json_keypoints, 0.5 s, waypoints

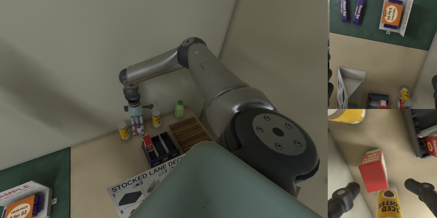R 569 -311 146, 0 0 -100, -81 59 0, 58, tips 0 -38 144, 23 102 129, 0 37 147, -23 98 133. L 541 242 517, 0 0 -100, 97 -26 0, 126, tips 0 76 145, 23 -74 147, 0 -74 147, -23 -74 147. Base. Head -46 47. Camera 112 -57 799, 47 -48 -74, -72 -70 0
{"right": {"points": [569.1, -310.7, 266.3, 600.0, -333.8, 146.3, 537.1, -288.3, 146.4], "thumb": [0.0, -38.4, 144.5], "index": [23.0, 102.1, 129.0], "middle": [0.0, 36.9, 146.7], "ring": [-23.0, 98.1, 133.1]}, "left": {"points": [541.3, 242.4, 636.7, 611.6, 223.3, 516.5, 470.3, 260.6, 516.8], "thumb": [0.0, 75.7, 144.9], "index": [23.0, -74.0, 146.6], "middle": [0.0, -74.0, 146.6], "ring": [-23.0, -74.0, 146.6]}, "base": [0.0, 0.0, 0.000], "head": [-0.798, 0.827]}

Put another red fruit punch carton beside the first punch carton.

{"right": {"points": [584.7, -315.8, 251.5, 620.0, -333.0, 131.6, 549.6, -299.3, 131.4], "thumb": [0.0, -38.8, 144.5], "index": [23.0, 101.9, 129.3], "middle": [0.0, 37.0, 146.7], "ring": [-23.0, 101.9, 129.6]}, "base": [-0.1, 0.0, 0.000]}
